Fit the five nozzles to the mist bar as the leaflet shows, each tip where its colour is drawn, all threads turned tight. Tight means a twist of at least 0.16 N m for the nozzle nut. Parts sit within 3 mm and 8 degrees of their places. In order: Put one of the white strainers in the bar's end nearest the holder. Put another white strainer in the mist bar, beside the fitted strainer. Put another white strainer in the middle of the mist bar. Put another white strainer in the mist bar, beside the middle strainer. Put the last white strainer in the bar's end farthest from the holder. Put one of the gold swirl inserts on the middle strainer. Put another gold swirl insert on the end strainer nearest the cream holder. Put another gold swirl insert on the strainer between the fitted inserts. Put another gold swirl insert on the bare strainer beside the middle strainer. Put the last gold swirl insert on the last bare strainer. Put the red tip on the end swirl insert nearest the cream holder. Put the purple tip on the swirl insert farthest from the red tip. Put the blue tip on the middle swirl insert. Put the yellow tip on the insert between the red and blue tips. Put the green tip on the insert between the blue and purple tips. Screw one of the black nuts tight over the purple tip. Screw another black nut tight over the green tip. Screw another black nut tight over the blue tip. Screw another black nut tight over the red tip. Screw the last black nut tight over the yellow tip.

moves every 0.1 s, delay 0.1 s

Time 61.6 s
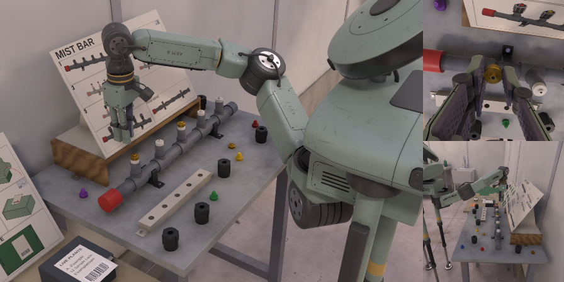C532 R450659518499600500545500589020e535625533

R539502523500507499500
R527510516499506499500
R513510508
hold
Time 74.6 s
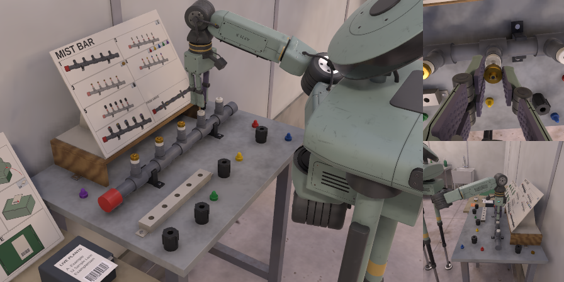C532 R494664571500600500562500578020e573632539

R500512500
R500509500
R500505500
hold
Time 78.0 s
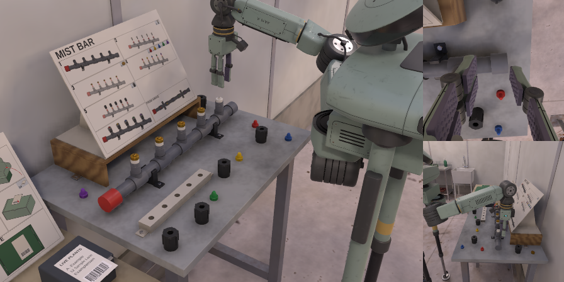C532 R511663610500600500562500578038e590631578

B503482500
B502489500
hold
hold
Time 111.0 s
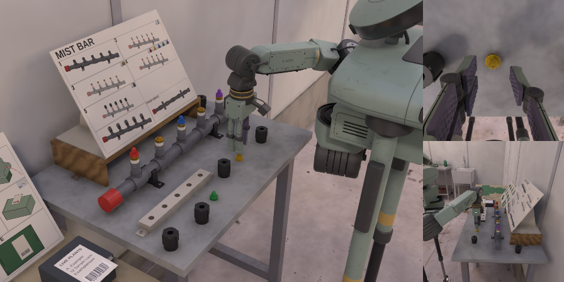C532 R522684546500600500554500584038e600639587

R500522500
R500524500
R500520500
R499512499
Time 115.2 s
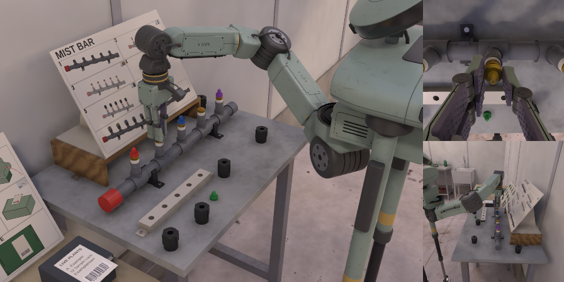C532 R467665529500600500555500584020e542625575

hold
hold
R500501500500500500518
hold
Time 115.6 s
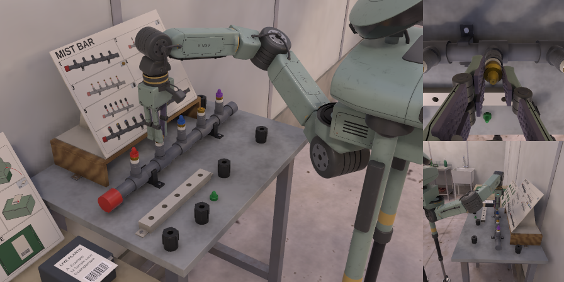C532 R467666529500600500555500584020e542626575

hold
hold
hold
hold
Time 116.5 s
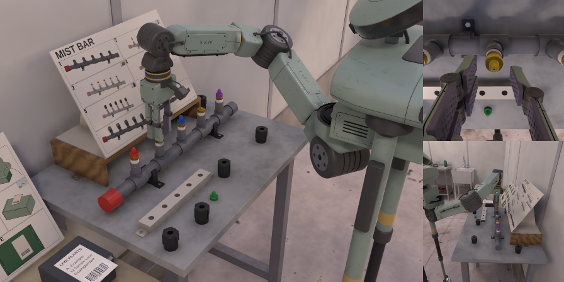C532 R470663526500600500555500584038e543624575

R536524472e509511510
R536524472e503517510
R536524471e501515508
R535523472e502507504
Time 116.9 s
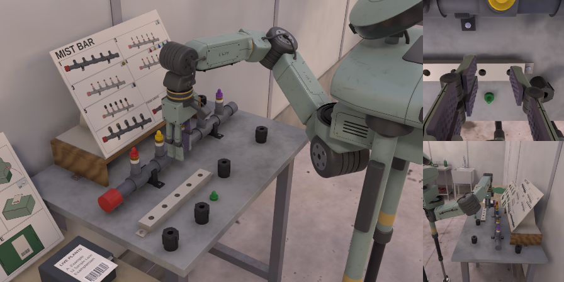C532 R484672515499600501555500584038e547628578

R535523472499499499500e502502502
R532521475e501501501
R527518479
R518511486
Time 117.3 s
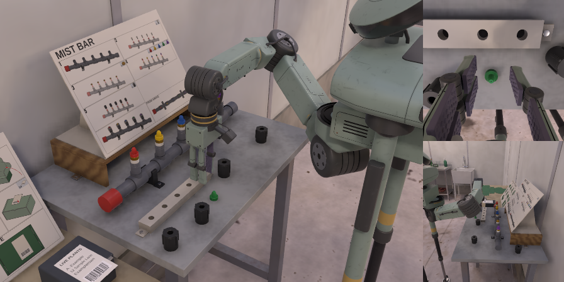C532 R499681504500600500554500584038e547629579

R508505493
hold
hold
hold
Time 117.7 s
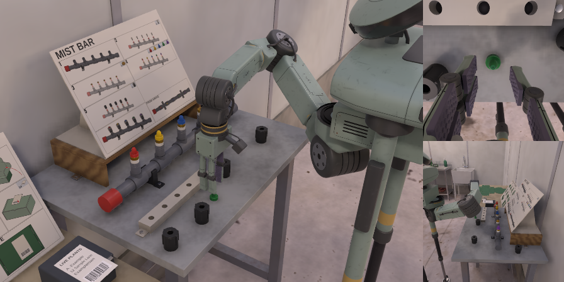C532 R503684500500600500554500584038e547629579

R501511500
R501522499
R500525499
R500520499
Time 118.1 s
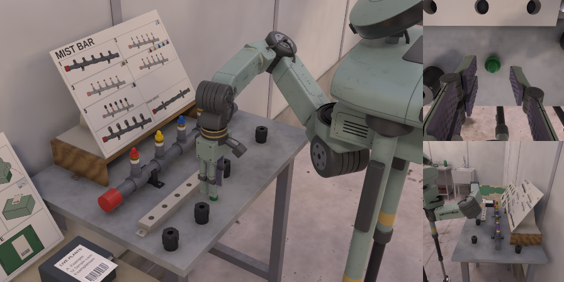C532 R503689500500600500554500584038e546631580

R500511500
R500504500
hold
hold
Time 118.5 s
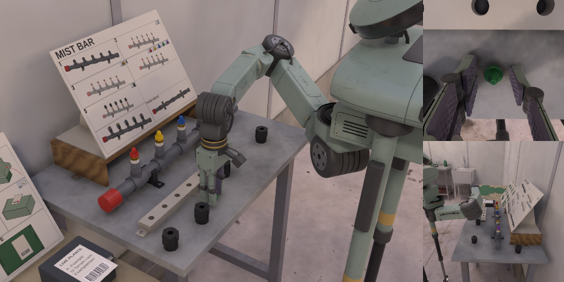C532 R503694500500600500554500584038e545633580

R500500500500500500475
hold
hold
hold
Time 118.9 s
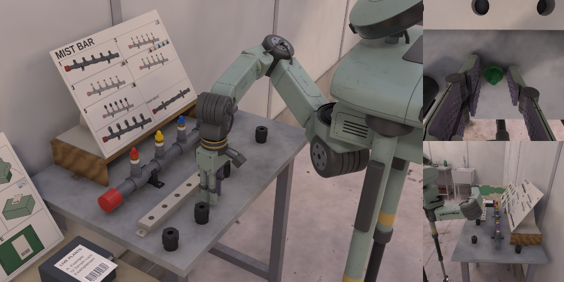C532 R503694500500600500554500584027e545633580

hold
hold
R500497501
R500485503
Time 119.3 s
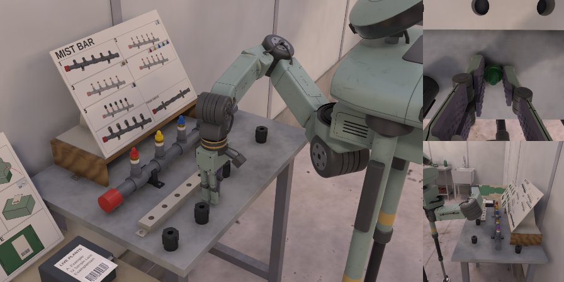C532 R503694500500600500554500584020e545633580

R499473508500500500490
R497469523
R495472539
R494476548
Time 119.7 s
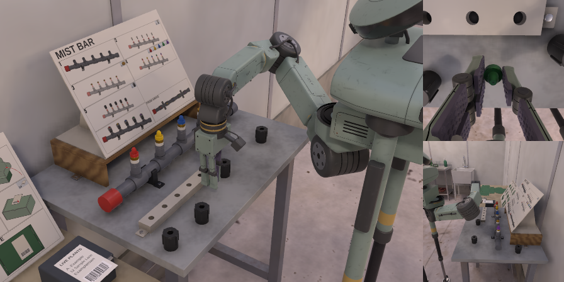C532 R502684506500600500554500584020e550632581

R494478551
R493480551
R493480552
R494481552e528493502
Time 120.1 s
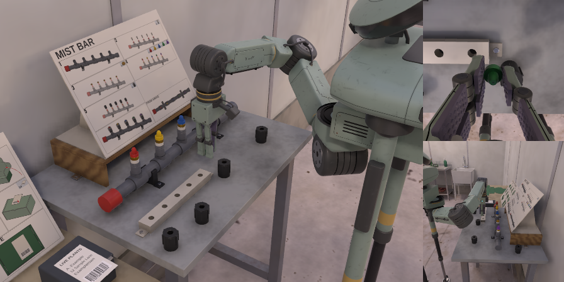C532 R500674527500600499554501584020e562636587

R494481552e529484498
R493480551e521488498
R493480552
R493481552
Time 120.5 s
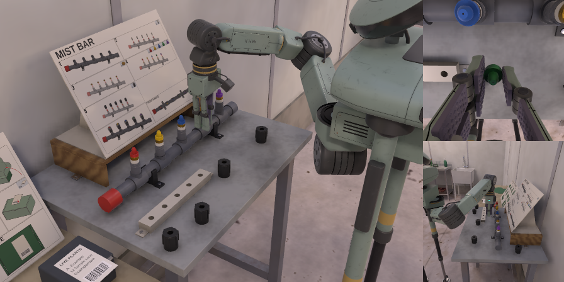C532 R497666548501600499554501584020e573633587

R494481551e511487495
R495484543e509482493
R496487533e505488495
R497493519
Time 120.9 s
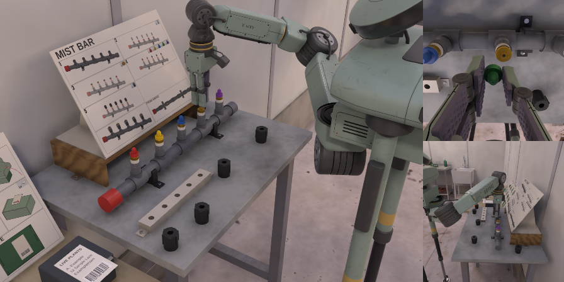C532 R494659568501600499554501584020e577630586

hold
hold
hold
hold
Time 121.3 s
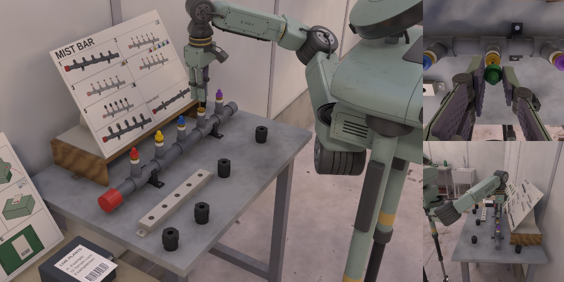C532 R494658571500600500554500584020e577629586

R500508500
R500515500
R500518500
R500515500
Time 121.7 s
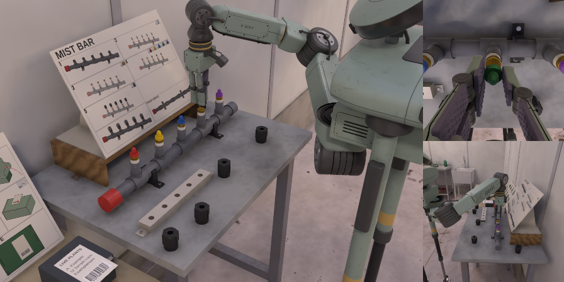C532 R494662571500600500554500584020e577630586

R500512500
R500509500
R500505500
hold
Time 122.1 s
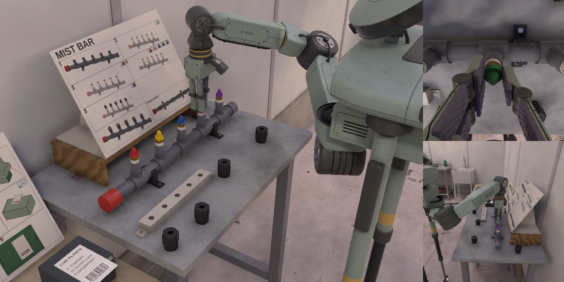C532 R494666571500600500554500584020e578633588

hold
R500501500500500500536
hold
hold
hold
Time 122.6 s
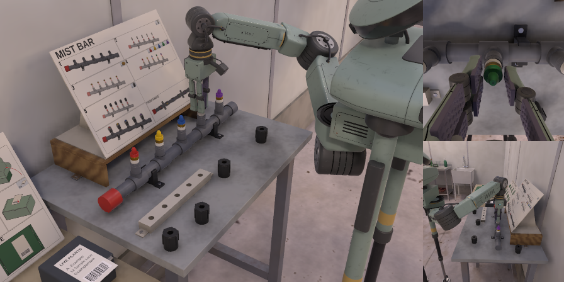C532 R494667571500600500554500584033e578633588

hold
hold
hold
hold
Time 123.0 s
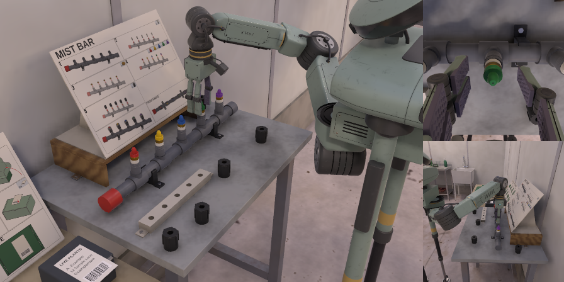C532 R494666571500600500554500584056e578633588

R500493500
R500481500
R508472500501502500500
R522470500501503500500
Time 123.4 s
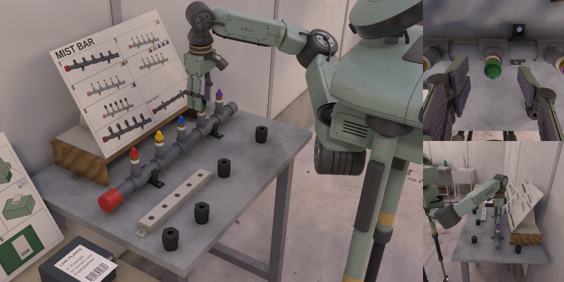C532 R494661571500600500554500584056e577632587

R535482500500504500500
R543500500499504500500
R546514501500504500500e549510498
R547519501500505500500e556501489
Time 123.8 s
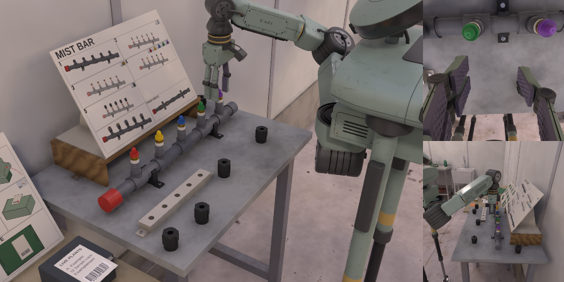C532 R509657571500600500559500581056e589629586

R548521500500505499500e556502486
R547521500499504499500e550511488
R543525500499504500500e548511484
R540530500499505500500e548507479
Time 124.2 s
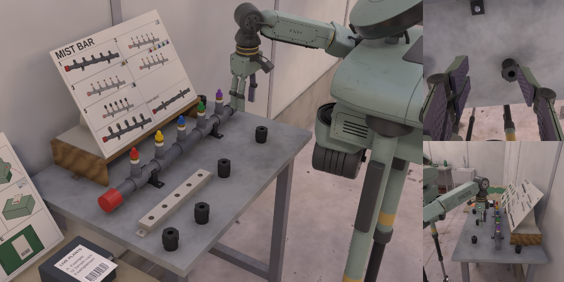C532 R528665571499600501564500577056e611632582

R531532500499504499500e537509483
R519530500500503499500
R508522500
R503510500500501500500
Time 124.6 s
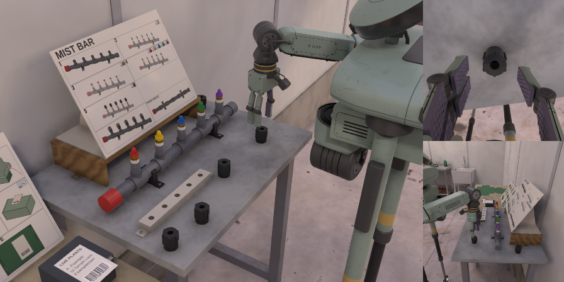C532 R539678571500600501568500573056e627637575

hold
hold
hold
R500507500
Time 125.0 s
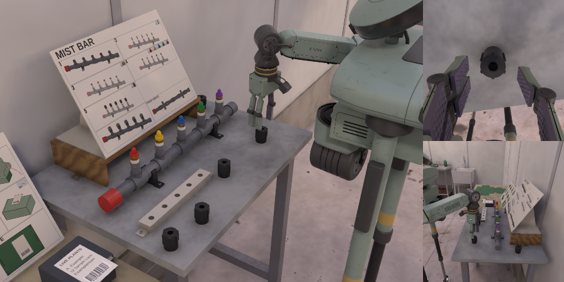C532 R540679572500600501569500573056e628638575

R500515500499500499500
R500519500
R499519500500501500500
R500516499
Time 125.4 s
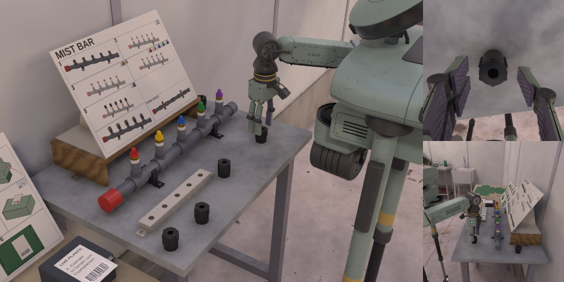C532 R539685572501600500569500573056e628640576

R500512499
R500507500
hold
hold
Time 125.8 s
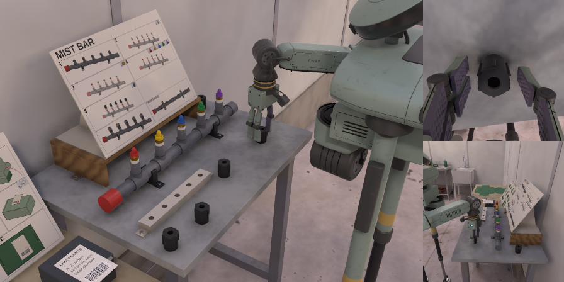C532 R539689571500600500569500572056e628643577

R500500500
R500500500500500500471
hold
hold
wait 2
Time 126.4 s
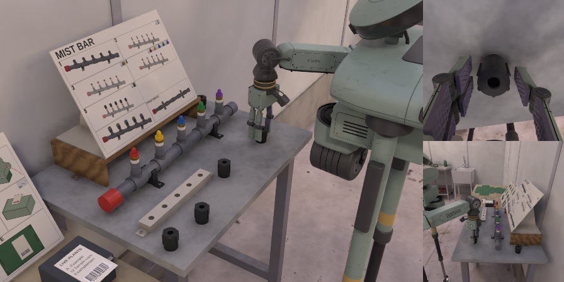C532 R539689571500600500569500572045e628643577

hold
hold
hold
R500498500
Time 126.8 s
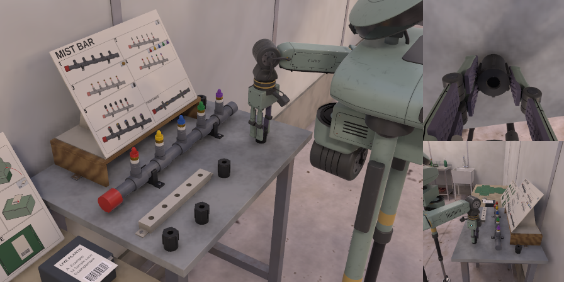C532 R539689571500600500569500572035e628643577

R499484500500502500490
R498468501500504500500e496480496
R494455504500506500500e491472496
R490448507500508500500e485469497
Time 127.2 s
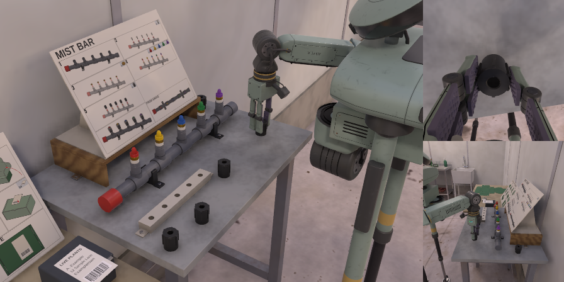C532 R539681572500600500572500570035e628639576

R481447512499509500500e475471502
R474452517500509500500e466479509
R466460522500509499500e457485514
R460468526500509500500e452490516
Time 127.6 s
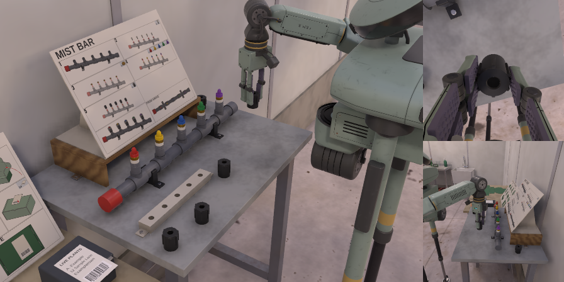C532 R530660577500600500580500560035e618628576

R457477528501509500500e451490513
R455483529501509500500e452489508
R462496524501508500500
R472507519501506500500
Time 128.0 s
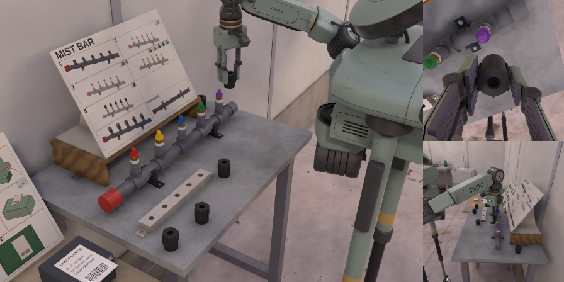C532 R513650588501600499587500550035e598624582

R485508511501504501500
hold
hold
hold
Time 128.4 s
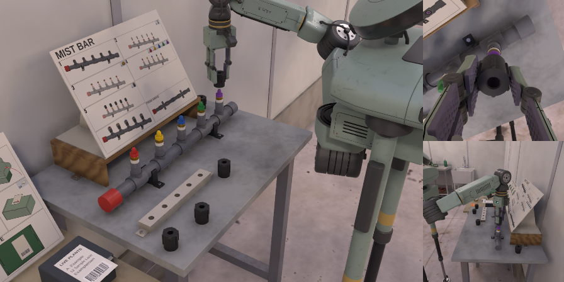C532 R507652592500600500589500545035e591624583

R500501500
hold
R500501500
hold
hold
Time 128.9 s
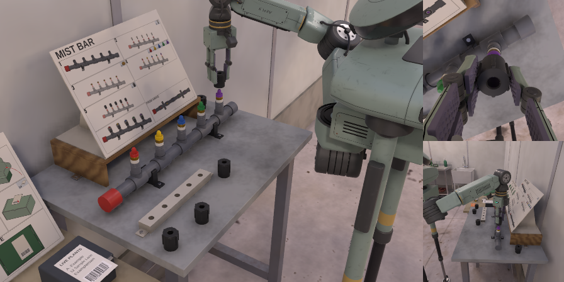C532 R507653592500600500589500545035e591624583

hold
R500509500
R500518500
R501522500
R501521500
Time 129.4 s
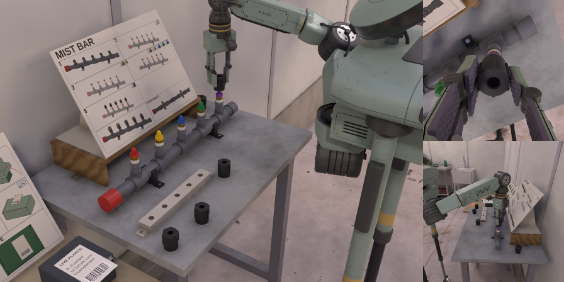C532 R507657592500600500589500546035e592626584

R500519500
R500517500
R500513500
R500510500
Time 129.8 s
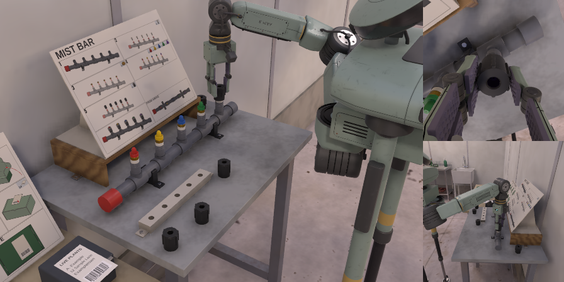C532 R507665592500600500589500545035e593629585

R500506500
R500503500500503500500
R500503500500523500500
R500503500500544500500e505482491
